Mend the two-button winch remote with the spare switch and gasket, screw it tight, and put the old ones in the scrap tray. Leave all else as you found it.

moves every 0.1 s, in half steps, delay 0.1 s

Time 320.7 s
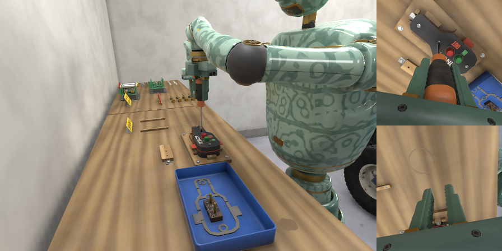C520 R506559503500600500598500520018e543507564 L510546441499600501564501423029e532511374

L502508500498508498500
L502508500498508498500
L502508498498506498500
L502508498500506498500
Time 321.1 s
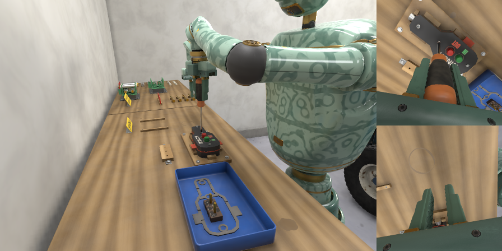C520 R506559503500600500598500520018e543507564 L510546441499600500561501421029e532511374

L502508498500508498500
L502508498498508498500
L502508500498508498500
hold
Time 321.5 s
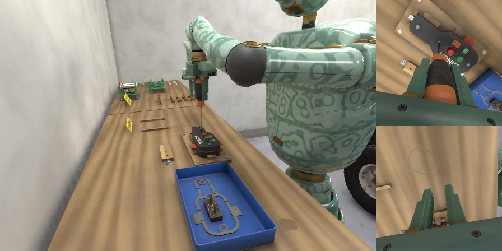C520 R506559503500600500598500520018e543507564 L510546441499600500558501418029e532511374

L502508498498506498500
L502508498500508498500
L502508498500508498500
L502508498498508498500
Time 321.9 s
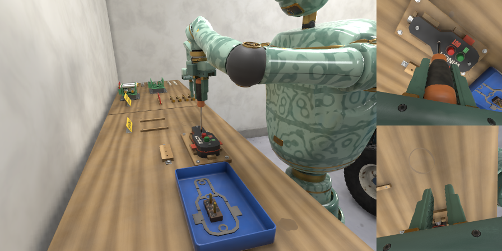C520 R506559503500600500598500520018e543507564 L510546441499600501555501417029e532512374

hold
L502508500498506498500
L502508498498508498500
L502508498498508498500
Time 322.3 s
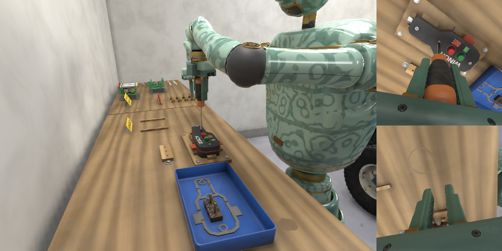C520 R506559503500600500598500520018e543507564 L510546441499600500552501415029e532512374

L502508498498508498500
L502508498498508498500
hold
L502508498498506498500
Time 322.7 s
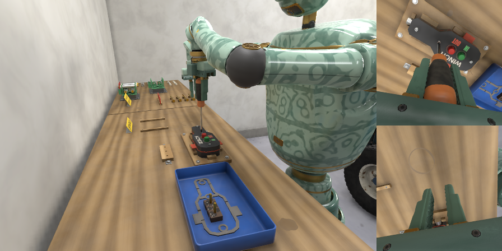C520 R506559503500600500598500520018e543507564 L510546441499600500550501413029e532512374

L502508498498508498500
L502508498498508498500
L502508498498508498500
L502508498498508498500
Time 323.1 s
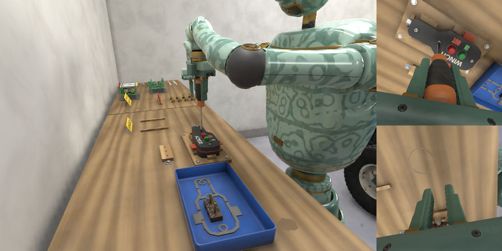C520 R506559503500600500598500520018e543507564 L510546441499600500546501411029e532513374

L502508498498508498500
L502508498498508498500
L502508498498508498500
L502508498498508498500
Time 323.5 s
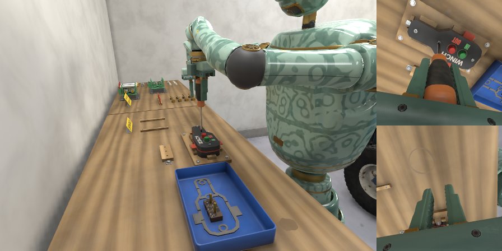C520 R506559503500600500598500520018e543507564 L510546441499600500543501410029e532513375

L502508498498508498500
L502508498498508498500
L502508498498508498500
L500498500500500500500
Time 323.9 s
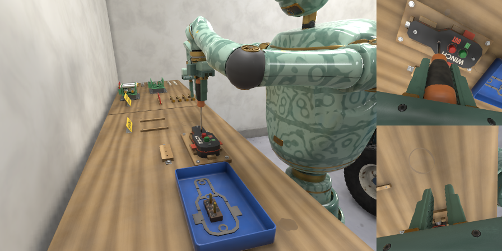C520 R506559503500600500598500520018e543507564 L510546441499600500540501408029e532513375

hold
hold
hold
hold
L502496500500492500500
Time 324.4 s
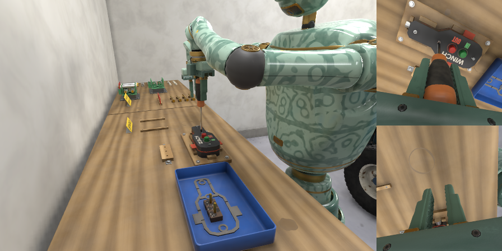C520 R505559503500600500598500520018e543507564 L510546441499600500541501409029e532513375

L500492500500486500500
L500486500500488500500
L502478500
L502470498
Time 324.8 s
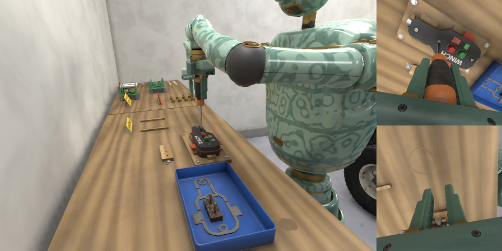C520 R505559503500600500598500520018e543507564 L510544441499600500547501412029e532510375

L500466500500494500500
L499474504500456500500
L500488510502414500500e505462503
L497494516502392502500
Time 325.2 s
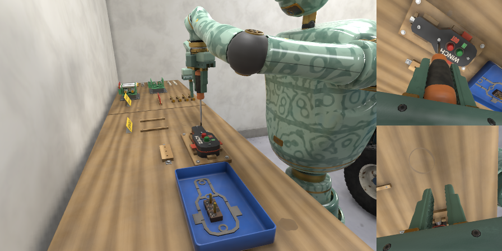C520 R505559503500600500598500520018e543508564 L510538442499600500565500424029e533502375

L496496520502390500500
L495496524500388500500
L494498527500388500500
L494498531502390500500
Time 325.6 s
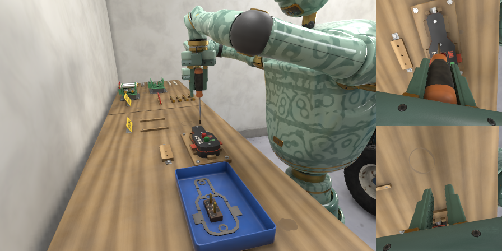C520 R505559503500600500598500520018e543508564 L509538446500600500600500496029e536491380

L494500531502390500500
L494500527500390500500
L495500525500390500500e512480533
L495502524500388502500e502500529
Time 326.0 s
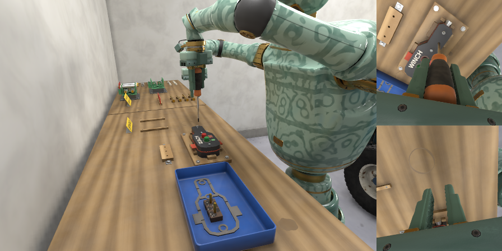C520 R505559503500600500598500520018e543508564 L508539452500600500572500570029e539484388

L496504520500388502500e500508518
L498504512502390500500e498506512
L499502506502396500500e497506505
L500502502500434500500
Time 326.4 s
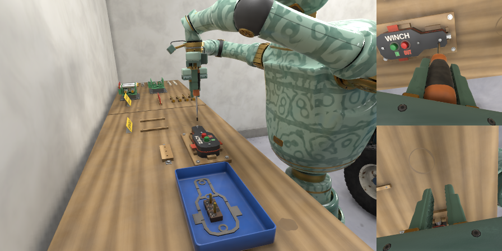C520 R505559503500600500598500520018e543507564 L507540456500600500499500600029e539486391

L502500500500476500500
hold
hold
L500512500500496500500
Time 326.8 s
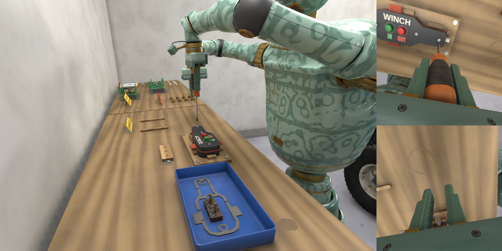C520 R505559503500600500598500520018e543507564 L507540456500600500479500598029e539486391

L500526500500494500500
L502526500500496500500
L500516498
L502510498
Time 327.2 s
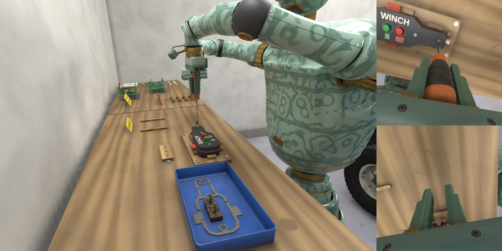C520 R505559503500600500598500520018e543507564 L506544456500600500476500597029e538488391

L502508500
hold
hold
L500504500500548500500
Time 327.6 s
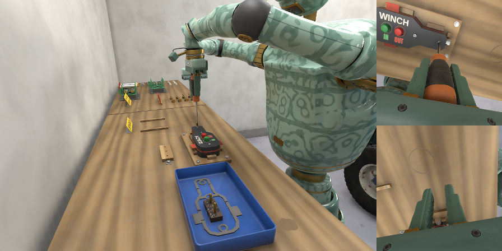C520 R506559503500600500598500520018e543507564 L506545456500600500476500597029e538488390

L502504500500596500500
L502504500500618498500
L502504500498620498500
L502504500498620498500
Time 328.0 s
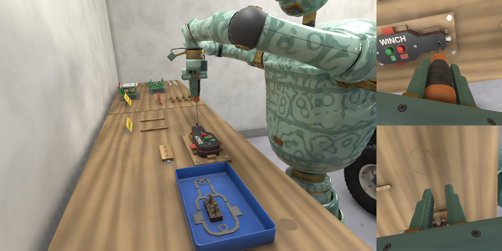C520 R505559503500600500598500520018e543507564 L506545456500600500541500591029e535496390

L502504498500622498500e488552500
L502504498500622498500
L502504498500620498500
L504506499500620498500e494552509
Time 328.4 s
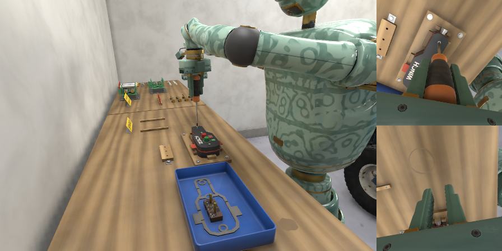C520 R505559503500600500598500520018e543507564 L507545456500600500596500527029e533505390

L504506499500620498500
L502506498500620498500e497526505
L502506498498622498500e500504500
L502506498498622498500e500502498
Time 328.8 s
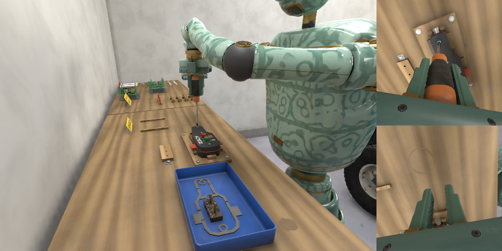C520 R506559503500600500598500520018e543508564 L507545456499600500583501444029e533511391

L502506498498620498500e500502498
L503506496498620498500e500506500
L503506496498622498500e500502500
L501506496498622498500e500502500
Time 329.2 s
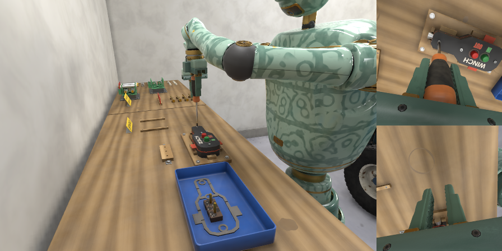C520 R505559503500600500598500520018e543507564 L507545456499600501510501400029e533511391

L500506498498620498500e500500502
L500506498498620498500e500502502
L500506498498620498500e500502502
L500506498498620498500e500504502
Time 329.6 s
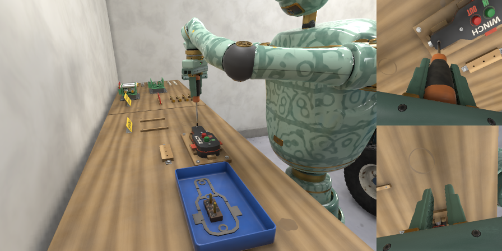C520 R505559503500600500598500520018e543507564 L507545456499600501430500429029e533511390

L500504498498612498500e499508504
L500498498498566500500
L500492498498508500500
L502490498498448500500
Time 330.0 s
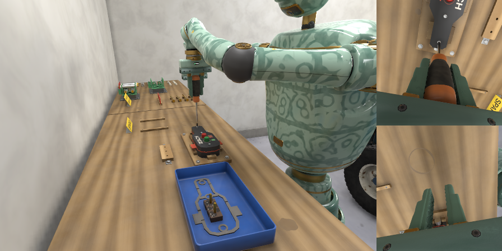C520 R505559503500600500598500520018e543508564 L506545456500600501402500481029e533511391

L504492499498404500500
L502496500500386502500
L502498500500382502500
L502498500500382502500e507466495
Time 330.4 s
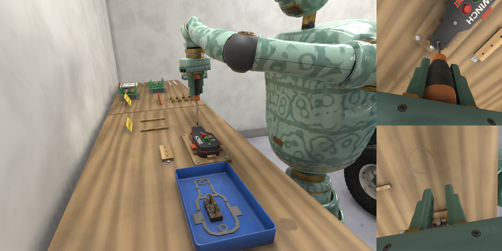C520 R505559503500600500598500520018e543508564 L507544456500600500435500424029e534502389

L502496500500384502500
L502498500502384500500
L502498500502382500500
L502496500500382500500
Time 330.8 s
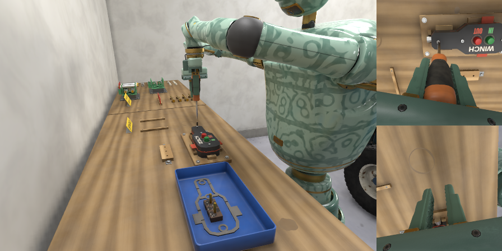C520 R505559503500600500598500520018e543507564 L507544456500600500516500401029e536494389

L502496502500384500500
L502498502500384502500
L500498502500382502500e507484506
L500498500500382500500e502498500
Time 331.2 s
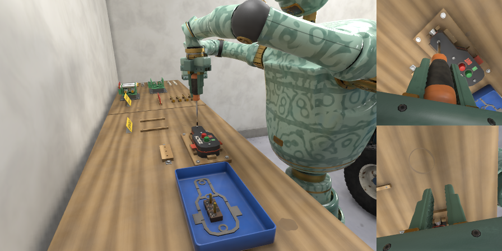C520 R505559503500600500598500520018e543507564 L507544456499600500585501448029e538487390

L500498500500384500500e500502502
L500498500500384500500e499500504
L502498500500384500500e499500504
L500500500500382500500e498506502
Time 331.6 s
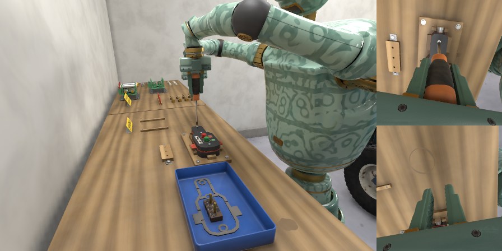C520 R505559503500600500598500520018e543507564 L507544456500600500595500531029e538488391

L498498500500382500500e500502498
L500498498500382500500e502494502
L500498498500382502500e500498500
L502498498500384502500e498502500
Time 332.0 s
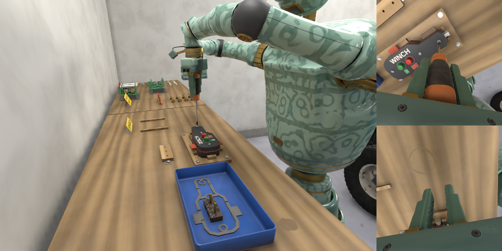C520 R505559503500600500598500520018e543507564 L506544456500600500538500592029e538487391

L500500498500390500500e498504498
L500502498500430500500
L500502500500474500500
L502506500
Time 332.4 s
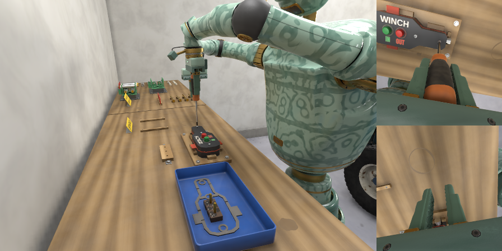C520 R505559503500600500598500520018e543507564 L506544456500600500477500597029e538488391

L502508500
L502506500
hold
hold
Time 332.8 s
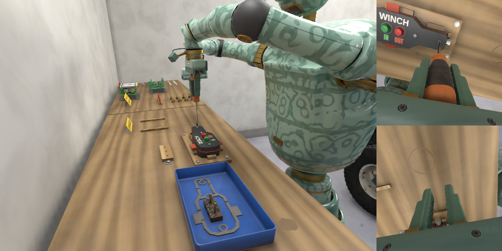C520 R505559503500600500598500520018e543507564 L506546456500600500476500597029e538488391

L502504500500548500500
L502506498500596500500
L502506498500618498500
L500506498500620498500
